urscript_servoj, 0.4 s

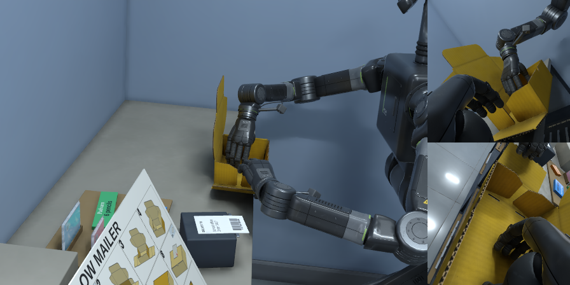R joints 64 33 -66 93 82 -66 -29, 479 -57 838, 0 -3 -100, 18 98 -3, 47, tips 15 16 125, 21 77 125, 4 79 125, -12 78 121, -27 80 109. L joints 20 49 -19 96 128 -58 -78, 446 185 886, 19 -68 -71, -20 68 -71, 47, tips 15 -15 124, 21 -77 125, 4 -78 125, -12 -78 122, -28 -80 110. Torso joints 262. Base. Camera 514 1469 1502, 4 -93 -37, -99 -8 8
servoj([1.1228, 0.5747, -1.1586, 1.6193, 1.4276, -1.1471, -0.5047]) # right
rq_move(130) # right
set_thumb([0.015, 0.016, 0.125]) # right
set_index([0.021, 0.077, 0.125]) # right
set_middle([0.004, 0.079, 0.125]) # right
set_ring([-0.012, 0.078, 0.121]) # right
set_little([-0.027, 0.080, 0.109]) # right
servoj([0.3515, 0.8512, -0.3313, 1.6741, 2.2347, -1.0196, -1.3637]) # left
rq_move(129) # left
set_thumb([0.015, -0.015, 0.124]) # left
set_index([0.021, -0.077, 0.125]) # left
set_middle([0.004, -0.078, 0.125]) # left
set_ring([-0.012, -0.078, 0.122]) # left
set_little([-0.028, -0.080, 0.110]) # left
set_torso([0.262])
set_base([0.000, 0.000, 0.0000])

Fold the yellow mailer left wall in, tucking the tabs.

servoj([1.1201, 0.5655, -1.1762, 1.6084, 1.4092, -1.1532, -0.4986]) # right
rq_move(110) # right
set_index([0.021, 0.091, 0.125]) # right
set_middle([0.003, 0.080, 0.126]) # right
servoj([0.5570, 0.8423, -0.4667, 1.8268, 2.1125, -0.8677, -1.0723]) # left
rq_move(131) # left
set_thumb([0.015, -0.017, 0.124]) # left
set_ring([-0.012, -0.077, 0.122]) # left
